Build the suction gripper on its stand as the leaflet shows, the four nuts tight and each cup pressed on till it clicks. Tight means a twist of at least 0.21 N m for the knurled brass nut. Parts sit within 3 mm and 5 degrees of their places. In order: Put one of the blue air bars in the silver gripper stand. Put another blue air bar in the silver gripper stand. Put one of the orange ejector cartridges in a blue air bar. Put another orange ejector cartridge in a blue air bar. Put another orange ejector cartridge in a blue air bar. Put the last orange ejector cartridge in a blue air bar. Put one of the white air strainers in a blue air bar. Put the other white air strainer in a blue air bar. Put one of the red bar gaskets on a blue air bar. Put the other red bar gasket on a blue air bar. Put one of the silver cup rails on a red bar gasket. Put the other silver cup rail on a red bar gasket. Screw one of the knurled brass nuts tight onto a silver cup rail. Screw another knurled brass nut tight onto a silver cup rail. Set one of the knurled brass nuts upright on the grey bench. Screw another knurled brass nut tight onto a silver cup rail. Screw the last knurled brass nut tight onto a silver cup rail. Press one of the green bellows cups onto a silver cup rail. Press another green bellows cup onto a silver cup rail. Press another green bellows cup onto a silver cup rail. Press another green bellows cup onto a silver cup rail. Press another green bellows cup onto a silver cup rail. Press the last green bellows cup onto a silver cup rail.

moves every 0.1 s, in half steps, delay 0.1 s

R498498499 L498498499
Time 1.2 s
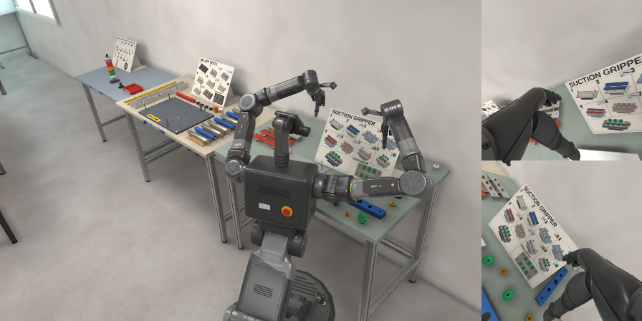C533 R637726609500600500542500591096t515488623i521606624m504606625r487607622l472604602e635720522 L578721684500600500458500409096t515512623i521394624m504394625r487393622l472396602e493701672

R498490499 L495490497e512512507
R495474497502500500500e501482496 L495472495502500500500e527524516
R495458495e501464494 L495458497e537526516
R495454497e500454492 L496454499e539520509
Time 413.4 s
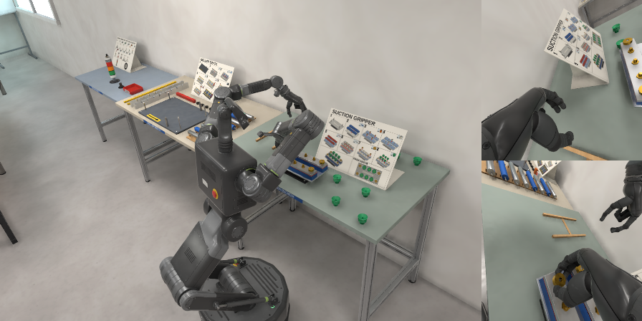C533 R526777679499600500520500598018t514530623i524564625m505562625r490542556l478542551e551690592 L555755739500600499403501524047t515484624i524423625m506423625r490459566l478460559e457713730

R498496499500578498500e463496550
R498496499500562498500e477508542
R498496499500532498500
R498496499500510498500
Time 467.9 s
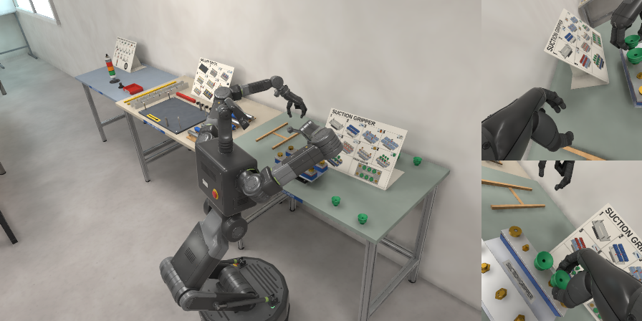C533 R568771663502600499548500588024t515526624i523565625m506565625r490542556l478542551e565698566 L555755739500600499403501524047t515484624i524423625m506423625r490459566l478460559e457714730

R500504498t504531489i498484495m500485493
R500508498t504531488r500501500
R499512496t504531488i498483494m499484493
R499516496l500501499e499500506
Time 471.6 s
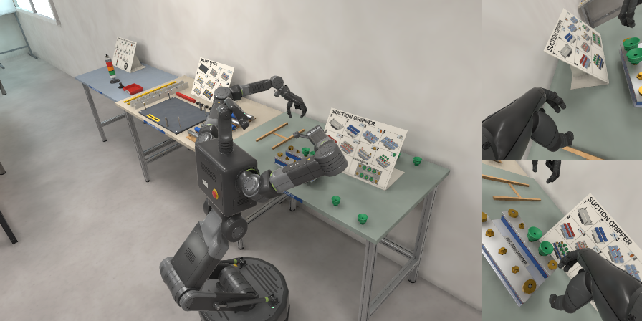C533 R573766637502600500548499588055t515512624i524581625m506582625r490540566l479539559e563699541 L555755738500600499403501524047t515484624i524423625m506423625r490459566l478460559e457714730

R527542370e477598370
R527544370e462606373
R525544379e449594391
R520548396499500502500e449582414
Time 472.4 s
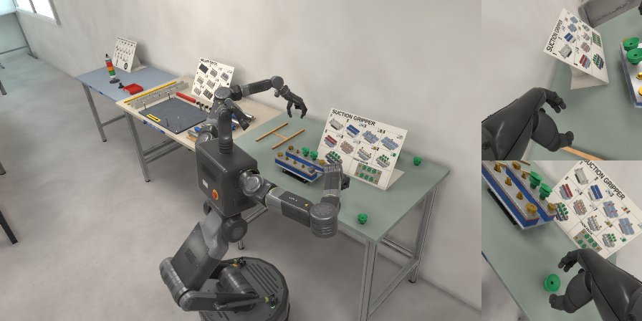C533 R582785596500600500548500588055t515512624i524581625m506582625r490540566l479539559e550733500 L555755738500600499403500524047t515484624i524423625m506423625r490459566l478460559e457714730

R498504499
hold
R498498500
hold
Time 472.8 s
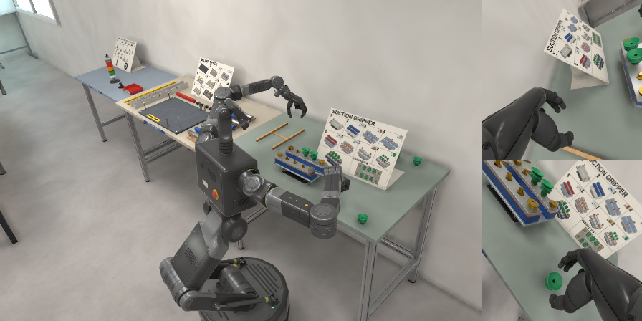C533 R582787596500600500548500588055t515512624i524581625m506582625r490540566l479539559e549734499 L555755738500600499403500524047t515484624i524423625m506423625r490459566l478460559e457714730

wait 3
R498498500
R497498503
hold
hold
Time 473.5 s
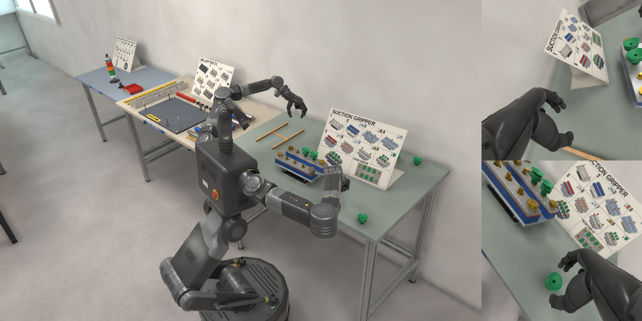C533 R582787597500600500548500588055t515512624i524581625m506582625r490540566l479539559e550733500 L555755738500600499403500524047t515484624i524423625m506423625r490459566l478460559e457714730

hold
R500512500t500505500i500495500m500495500
R502528501
R502536501t500505500i500495500m500495500
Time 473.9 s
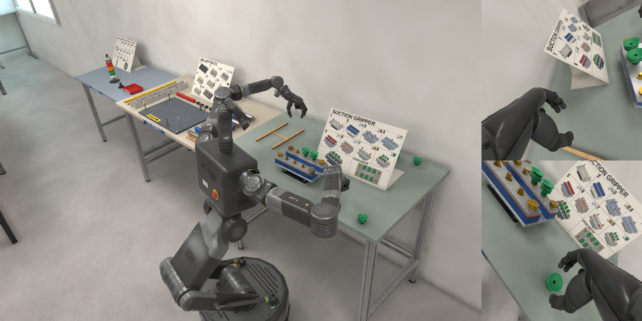C533 R582788597500600500548500588053t515513624i524581625m506581625r490540566l479539559e550734500 L555755738500600499403500524047t515484624i524423625m506423625r490459566l478460559e457714730

R500532500t500504500i500495500m500495500
R498520500t500504500i500495500m500495500
R498510500i500495500m500495500
Rt500504500i500495500m500495500
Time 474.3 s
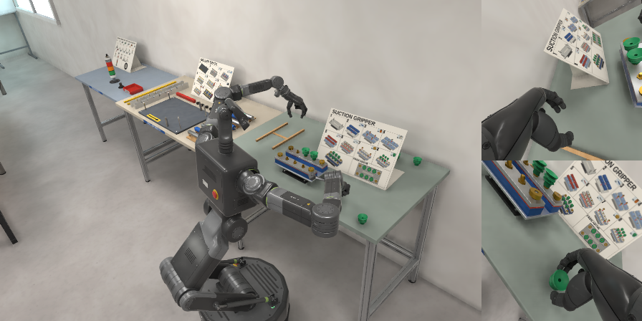C533 R583795597500600500548500588040t515519624i524574625m506574625r490540566l479539559e551734501 L555755738500600499403500524047t515484624i524423625m506423625r490459566l478460559e457714730

Rt500504500i500495500m500495500
Rt500504500i500495500m500495500
Rt500504500i500495500m500495500
Rt500501500i500499500m501500500
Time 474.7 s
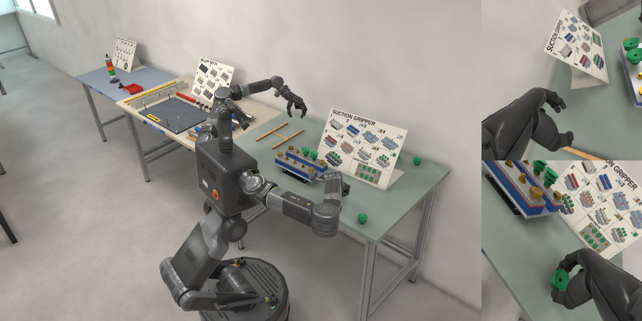C533 R583795597500600500548500588031t515522624i524568626m506568625r490540566l479539559e551734501 L555755738500600499403500524047t515484624i524423625m506423625r490459566l478460559e457714730

Rt500505499i500498499m500499499r500500499
Rt501509498i499497498m500497498r500500497l500500497
Ri499496499
Ri499495499m500495499r500500497l501500497
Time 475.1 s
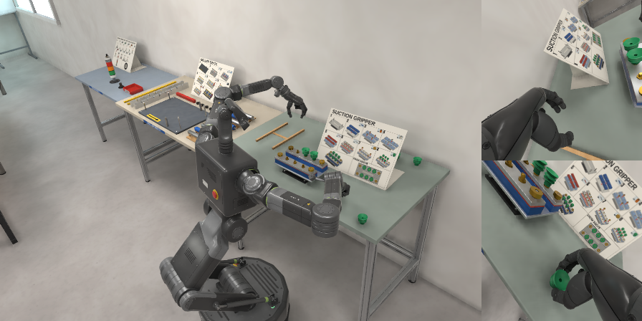C533 R583795597500600500548500588029t515524624i524567625m506568625r490540565l479539559e551734501 L555755738500600499403500524047t515484624i524423625m506423625r490459566l478460559e457714730

Rr500500497l501501498
R498494499m500496499r500500497l501501498
R498470499r500500497l500500498
R498442500r500500497l500500498
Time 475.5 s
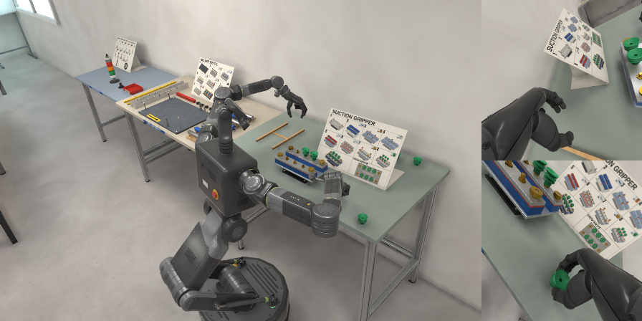C533 R583795597500600500548500588027t515525624i523567625m506567625r490540561l479540555e551734501 L555755738500600499403500524047t515484624i524423625m506423625r490459566l478460559e457714730

R494416508502498500500
R487406515500496500500t500507499r500501497l500501498
R475410535500494500500
R465420553500494500500
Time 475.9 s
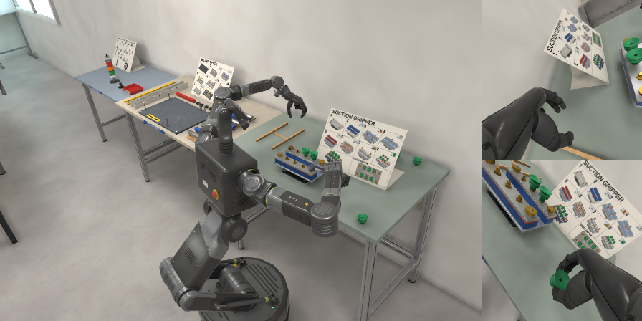C533 R582780598500600500547500588026t515525624i523566625m506566625r491540558l479540553e550732501 L555755738500600499403500524047t515484624i524423625m506423625r490459566l478460559e457714730

R455442570500494500500i500495499m500496499r499501499l500501499
R447462580500494500500
R442476586500492500500
R441480588500492500500t501507499r500501499e538444583
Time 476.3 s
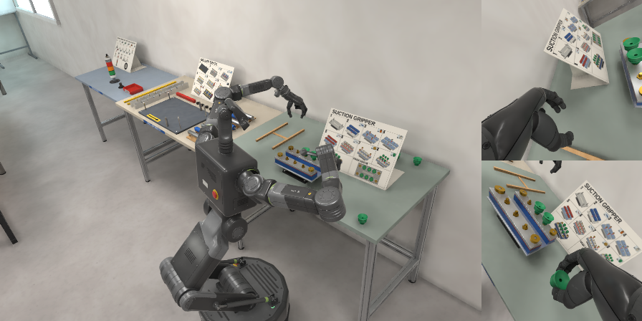C533 R573768612500600500543500590026t515525624i524566625m506566625r490542557l478541551e558723511 L555755738500600499403500524047t515484624i524423625m506423625r490459566l478460559e457714730

R443482588500494500500e534444589
R443482588502494500500e528450592
R442484586502492500500e521456598
R443482588502492500500e515458599
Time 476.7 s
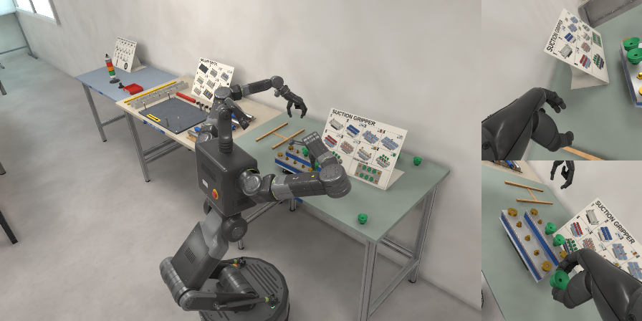C533 R562764630500600500539500592025t515525624i524565625m506566625r490542556l478541551e565712529 L555755738500600499403500524047t515484624i524423625m506423625r490459566l478460559e457713730

R443482588500494500500e510460602
R442486586500494500500e504466604
R447496579e499474597
R454506566502496500500e497486583
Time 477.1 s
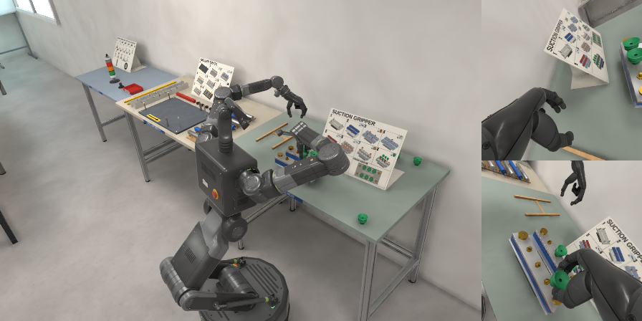C533 R550761649500600499534500594025t515525624i524565625m506566625r490542556l478541551e567703551 L555755739500600499403501524047t515484624i524423625m506423625r490459566l478460559e457713730

R469518544
R484528520
R495528503
R500518498t501508498i499495499m500496499r500501500
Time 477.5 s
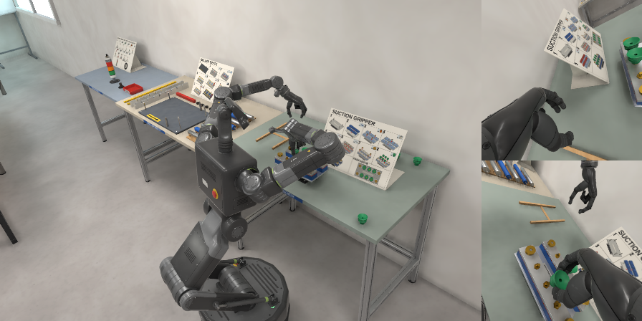C533 R543765659500600500532500595025t515525624i524565625m506565625r490542556l478541551e567702564 L555755739500600499403501524047t515484624i524423625m506423625r490459566l478460559e457713730

R501508498
R499506496
hold
hold
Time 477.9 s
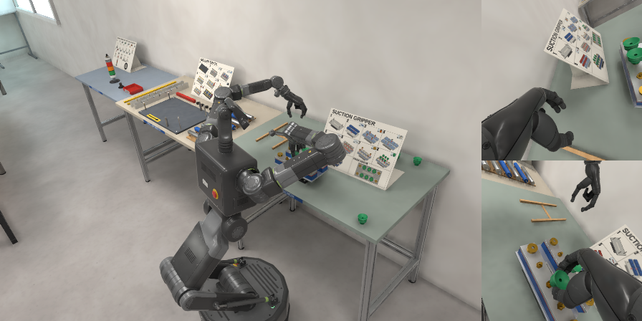C533 R543768659500600500532500595024t515526624i524565625m506565625r490543556l478541551e568704565 L555755739500600499403501524047t515484624i524423625m506423625r490459566l478460559e457713730

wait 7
R501500496
hold
hold
hold
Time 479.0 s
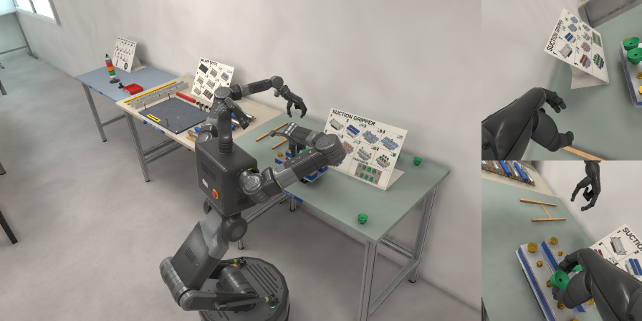C533 R543769659500600500532500595024t515526624i524565625m506565625r490543556l478541551e568704565 L555755739500600499403501524047t515484624i524423625m506423625r490459566l478460559e457713730

hold
R499500496502498500500
R499502496
R499506496
R498506499
R498506499
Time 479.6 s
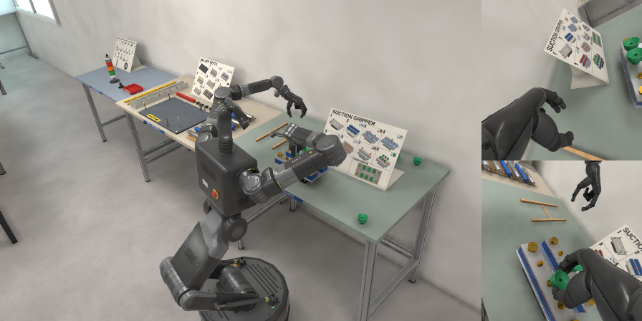C533 R543769659500600501531499595024t515526624i524565625m506565625r490543556l478541551e568705564 L555755739500600499403501524047t515484624i524423625m506423625r490459566l478460559e457713730

R500506498
R499510496
hold
hold
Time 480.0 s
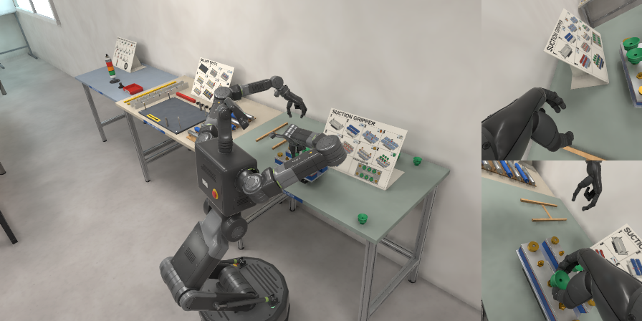C533 R543770659501600501531498595024t515526624i524564625m506564625r490543556l478541551e568705565 L555755739500600499403501524047t515484624i524423625m506423625r490459566l478460559e457713730

hold
hold
Rt502511498i499495499m499496499
R499502496t503521494i499490497m499491497r500499501l500500501
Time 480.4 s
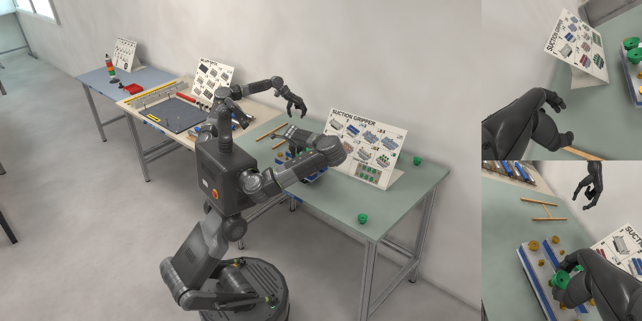C533 R543771659500600501531499595024t515526624i524565625m506564625r490543556l478541551e569706565 L555755739500600499403500524047t515484624i524423625m506423625r490459566l478460559e457713730

R499504496t504531489i498484495m499486494
R499508496t503531488i498483494
R500512498t503531488i497482494m500485494r499501499l500500499
R500514498
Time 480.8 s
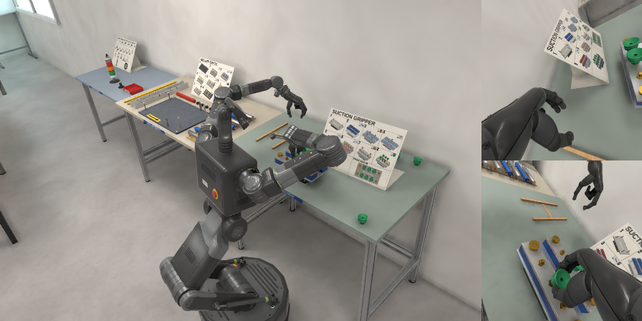C533 R543772659501600501531499595022t516527624i524565625m505564625r490542557l478541552e569706565 L555755739500600499403501524047t515484624i524423625m506423625r490459566l478460559e457713730

R499510496
R499510496
R499516496
R499520496e500504508
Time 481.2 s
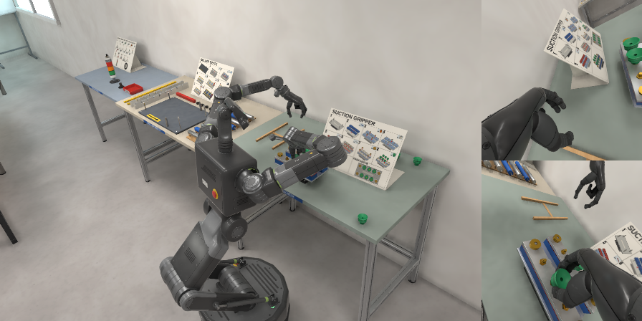C533 R543773659501600501531498595024t516526624i524566626m505565625r489543556l478542551e569707565 L555755739500600499403501524047t515484624i524423625m506423625r490459566l478460559e457713730

R499524496
R501528496
R501498498500500500500
R501498496498500500500
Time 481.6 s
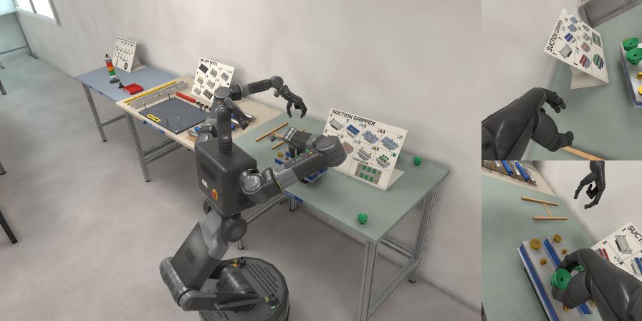C533 R543774659501600502531498595025t516525624i524566626m505565625r489543556l478542551e569707566 L555755738500600499403501524047t515484624i524423625m506423625r490459566l478460559e457714730

hold
hold
hold
hold
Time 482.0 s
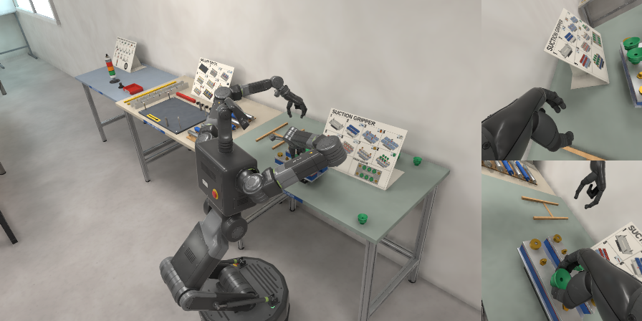C533 R543774659501600501531499595025t516525624i524566626m505565625r489543556l478542551e569706566 L555755739500600499403501524047t515484624i524423625m506423625r490459566l478460559e457714730

R501498496t501521494i498489497m500490496
R501494496t500504499i500498499m500498499
R501492496t500499500i500501500m500501500
R501490496t500498500i500501500m500501500
R499490496t500498500i499501500m500501500
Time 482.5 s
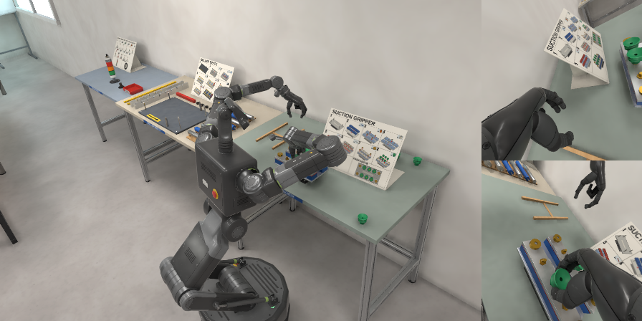C533 R543773659501600501531499595029t517524624i525568626m505567626r489543556l478542551e569706565 L555755739500600499403501524047t515484624i524423625m506423625r490459566l478460559e457713730

R499490496t500498500i499502500m500502500
R499492496t499494500i499507499m500507499r500499502l501499502
R500490498t499490500i499513499m501514499r501498504l500499503
R500490498t499491500i499513499r500498507l501497504
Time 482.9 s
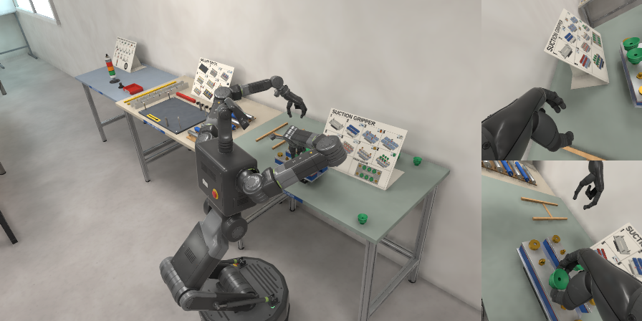C533 R543772659501600501531499595038t516520624i524573626m505571625r490542557l478541552e569706565 L555755739500600499403501524047t515484624i524423625m506423625r490459566l478460559e457713730

R500486498i500507499m501508500l501499505
R500482498i500501500m501502500
R498474499r500500502l500500503
R499456496r500500502
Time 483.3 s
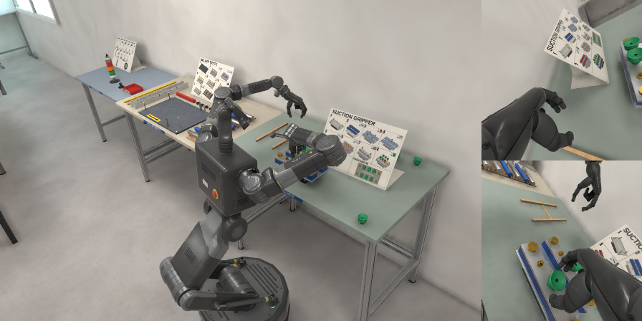C533 R543769659501600501531499595055t515512624i524583625m506582625r490541563l479539557e568705564 L555755739500600499403501524047t515484624i524423625m506423625r490459566l478460559e457713730

R499432496i500499500l500500502
R500404498r500500502e478460487
R500384498e474456488
R500372498e473456490
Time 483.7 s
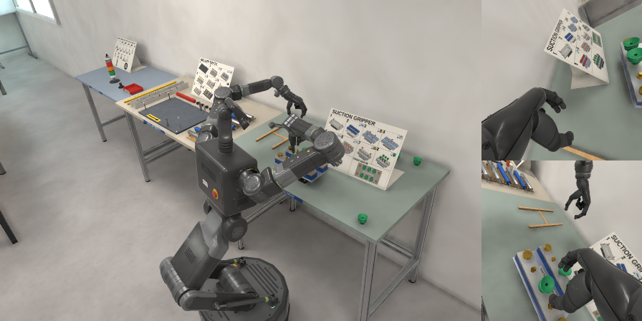C533 R543753659501600501531498595054t515512624i524582625m507582625r490541566l478539559e565699562 L555755739500600499403501524047t515484624i524423625m506423625r490459566l478460559e457713730

R501368496e473460492
R504372481
R508388457498500500500
R516440420
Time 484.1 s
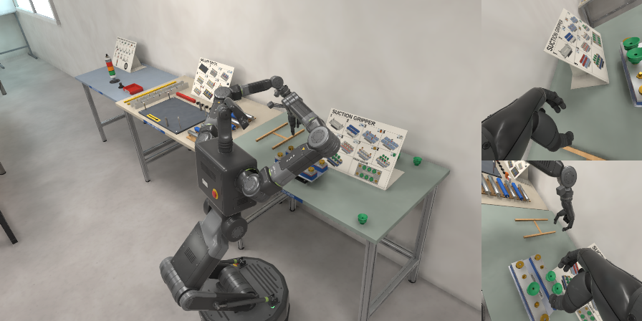C533 R544727657501600501531499595054t515512624i524582625m507582625r490541566l478539559e560691559 L555755739500600499403501524047t515484624i524423625m506423625r490459566l478460559e457713730

R523496390e504528398
R526540375e508550379
R526554377e502562380
R527560380
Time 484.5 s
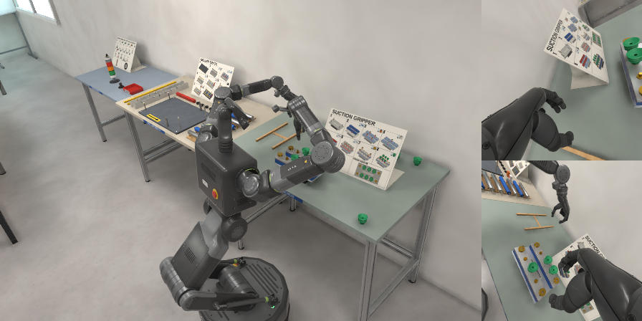C533 R549727635501600501531499595054t515512624i524582625m507582625r490541566l478539559e560695540 L555755738500600499403501524047t515484624i524423625m506423625r490459566l478460559e457713730

R530560384
R539558388
R553556393
R567552400
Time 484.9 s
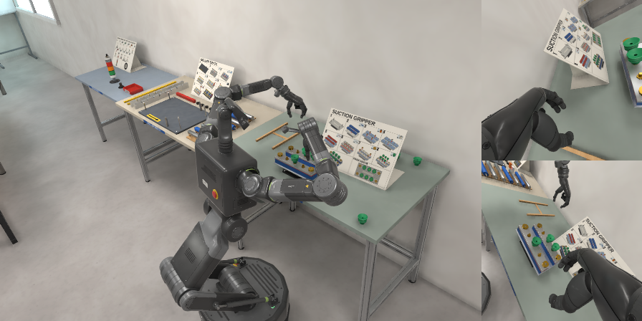C533 R556740611501600501531499595054t515512624i524582625m507582625r490541566l478539559e558713515 L555755738500600499403501524047t515484624i524423625m506423625r490459566l478460559e457714730

R578550405
R583546410498500500500
R588546413
R589544417
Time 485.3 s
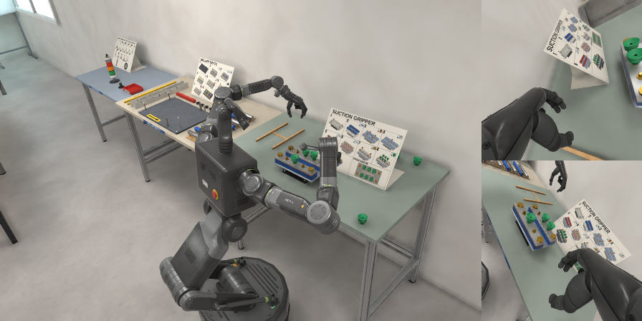C533 R573750592500600501531499595054t515512624i524582625m507582625r490541566l478539559e549730500 L555755738500600499403500524047t515484624i524423625m506423625r490459566l478460559e457714730

R591544417
R591546415
R587550416
R577566426
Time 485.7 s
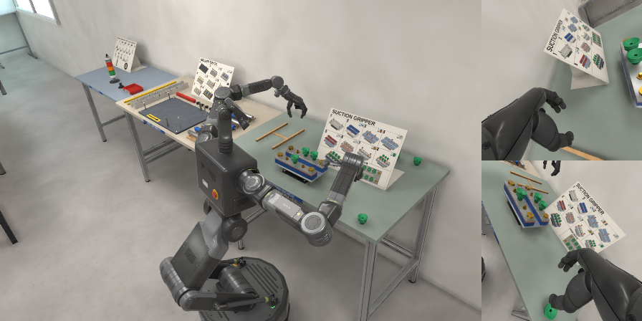C533 R592761574500600501531499595054t515512624i524582625m507582625r490541566l478539559e542737494 L555755738500600499403500524047t515484624i524423625m506423625r490459566l478460559e457714730

R564580440
R542588459498502500500
R520582479
R504568493500500498500
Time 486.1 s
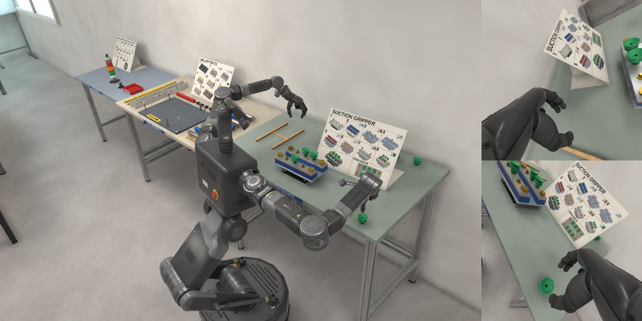C533 R604778563499600500532500595054t515512624i524582625m507582625r490541566l478539559e540739492 L555755738500600499403500524047t515484624i524423625m506423625r490459566l478460559e457714730

R498548499
R496526501
R497508503
hold
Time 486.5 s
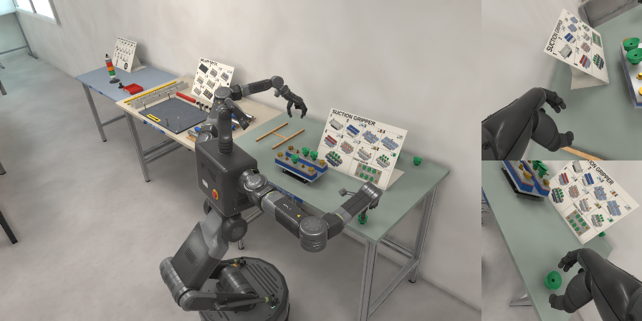C533 R605787562500600500532500595054t515512624i524582625m507582625r490541566l478539559e539740491 L555755738500600499403500524047t515484624i524423625m506423625r490459566l478460559e457714730

hold
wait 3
R497496503
hold
hold
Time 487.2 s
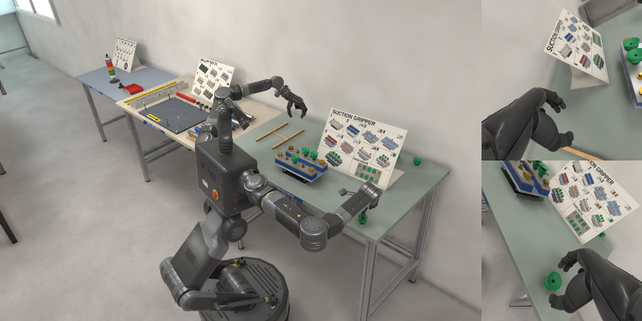C533 R605787563500600500532500595054t515512624i524582625m507582625r490541566l478539559e539740491 L555755738500600499403500524047t515484624i524423625m506423625r490459566l478460559e457714730

hold
R497514503t500505500i500495500m500495500
R498530507
R498536507t500505500i500495500
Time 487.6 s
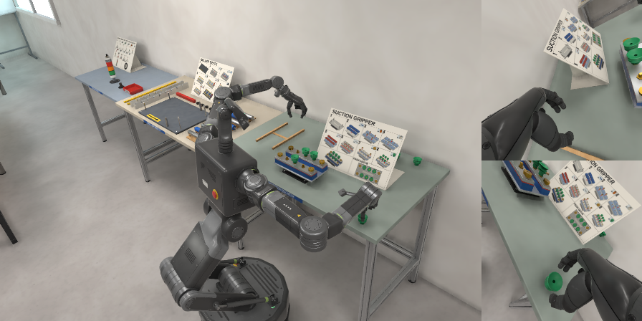C533 R604789563500600500532500595050t515514624i524579625m507579625r490541566l478539559e539740491 L555755738500600499403500524047t515484624i524423625m506423625r490459566l478460559e457714730

R499530502t500504500i500495500m500495500
R498520499t500504500i500495500
R496512499i500495500m500496500
R496502501t500504500i500495500m500496500
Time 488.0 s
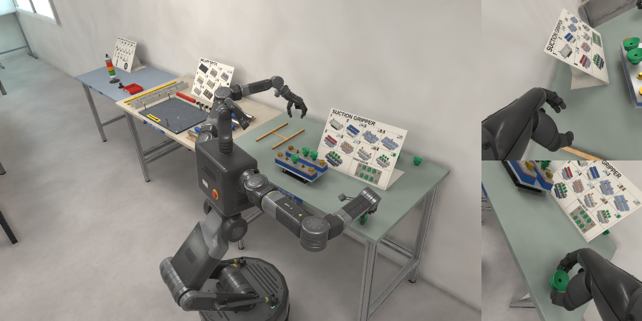C533 R605795564500600500532500595039t515519624i524573625m506574625r490541566l478539559e540740492 L555755738500600499403500524047t515484624i524423625m506423625r490459566l478460559e457714730

Rt500504500i500495500m500496500
Ri500495500m500496500
Rt499504500i500495500m500496500
Rt499499500i500498500m500496500
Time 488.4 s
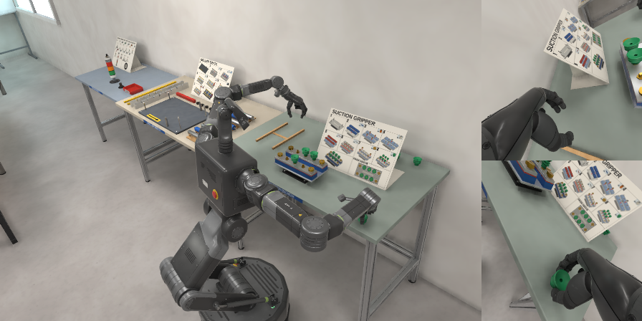C533 R604795564500600500532500595031t516522624i524568625m506569625r490541566l478539559e540740492 L555755738500600499403500524047t515484624i524423625m506423625r490459566l478460559e457714730

Rt500501500m499500500
Rt501505499i500498499m500499499r500500499
Rt501511498i499496499m500498499r500500497l501500497
Rt501509498m500497499
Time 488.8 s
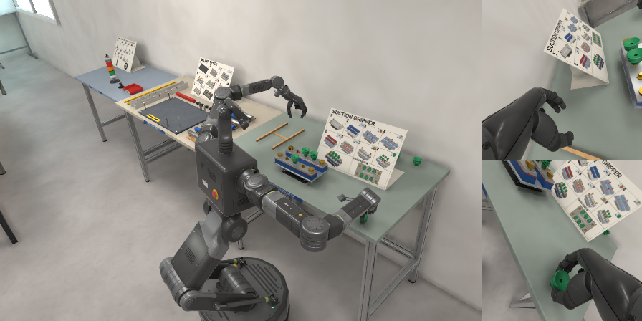C533 R605795564500600500532500595030t515523624i524566625m506569625r490541566l478539559e540740492 L555755738500600499403500524047t515484624i524423625m506423625r490459566l478460559e457714730

Ri499495499m500496499r500500497
R496494501m500495499r500500497l501501498
R492472508l501501498
R485450522t501507499r500500497l500500498
